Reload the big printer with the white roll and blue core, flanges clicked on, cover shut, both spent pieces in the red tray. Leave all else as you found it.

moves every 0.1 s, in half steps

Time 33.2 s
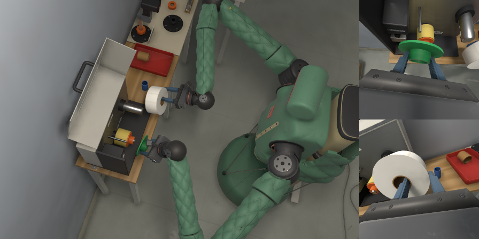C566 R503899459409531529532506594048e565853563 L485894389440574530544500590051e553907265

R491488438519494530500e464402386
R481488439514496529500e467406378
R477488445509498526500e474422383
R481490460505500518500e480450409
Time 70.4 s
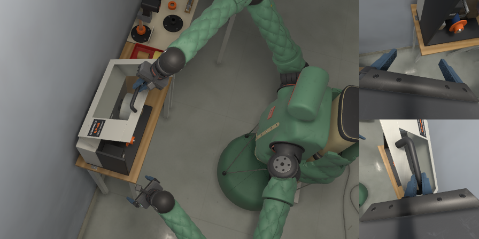C566 R480812420441580491420444524014e594783522 L478900343451577541564500577110e595890238

R590554479503500502500e530482506 L501486470500506500500
R583562482504498505500 L500492486
R580570482504498505500
R575578483504500505500
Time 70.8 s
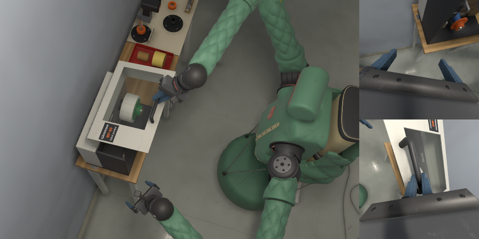C566 R498826414437577492423440523014e603778525 L478898338452577542566500575110e598889237

R565580486504500505500e510488485 L503496502
R559588487503500502500e505490479
R554594488502500504500e498492474
R543596490504500505500e490496469
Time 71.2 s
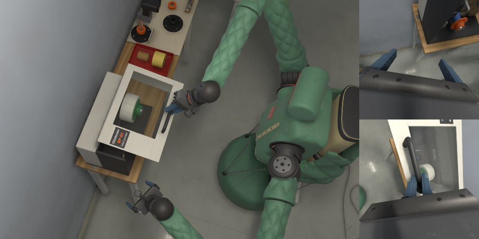C566 R510846411434575493426436522014e607775523 L478898338452577542566500575110e598889237

R536600493504500505500e483498462
R527600496504500505500e475502459
R518602498504500505500e466506455
R509604501503500507500e456512451
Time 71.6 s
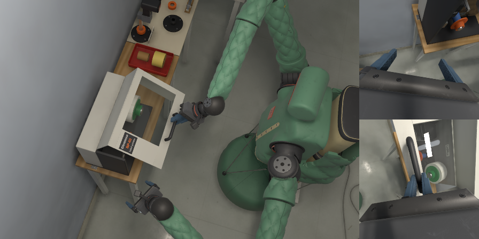C566 R516865409431572494429433521014e605774515 L478898338452577542566500575110e598889237

R502604504503500507500e446518451
R491604506504500505500e438528453
R484606509502500504500e428538456
R475602512502500504500e422548461
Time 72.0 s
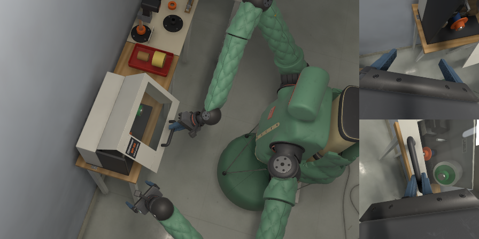C566 R514889410427568495433429520014e593779507 L478898338452577542566500575110e598889237

R468596512504502505500e419554466
R458594515503502507500e417564470
R453590516501500506500e419566476
R452576518501500506500e429564483
